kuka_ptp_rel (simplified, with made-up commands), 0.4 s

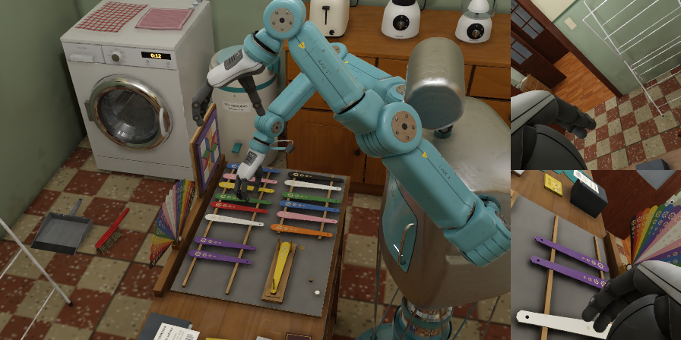R joints 100 73 -117 107 89 -28 -7, 478 -312 102, 2 4 -100, 78 62 3, 28, tips 15 25 124, 24 69 126, 6 68 125. L joints 142 -14 -46 11 50 -105 22, 534 51 636, 0 0 -100, -100 0 0, 96, tips 15 12 123, 21 -106 124, 4 -106 125. Torso joints 313. Base. Camera 574 945 1225, -7 -77 -63, -99 12 -4

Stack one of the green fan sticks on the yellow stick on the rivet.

R: PTP_REL {A1 -12.94, A2 -3.40, A3 14.82, A4 -21.82, A5 33.04, A6 -18.46, A7 -54.14}
